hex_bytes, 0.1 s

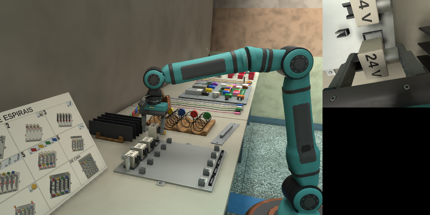R -24 427 1142, 0 100 0, -96 0 29, 68. Base. Camera 1348, 1 27 96, 100 -2 0

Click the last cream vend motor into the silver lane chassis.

8007FF8068008008007A0800800800
